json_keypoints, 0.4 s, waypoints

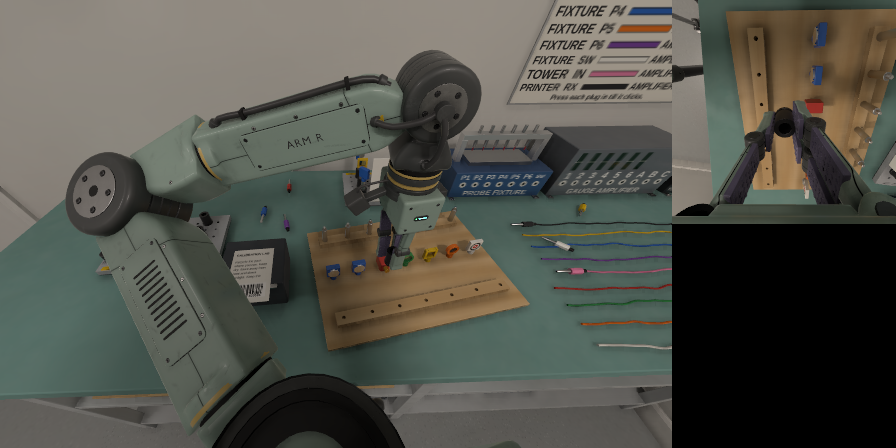R 462 -178 127, 0 -1 -100, 100 -5 0, 19. Base. Camera 235 -20 452, 69 -18 -70, -25 -97 0
{"arm": {"points": [462.2, -177.0, 247.0, 442.2, -177.0, 127.0, 481.2, -179.0, 126.9]}, "base": [0.0, 0.0, 0.000]}

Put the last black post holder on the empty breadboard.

{"arm": {"points": [551.0, -44.9, 248.1, 541.1, -44.2, 128.1, 561.2, -45.6, 128.2]}, "base": [-0.2, 0.0, 0.000]}
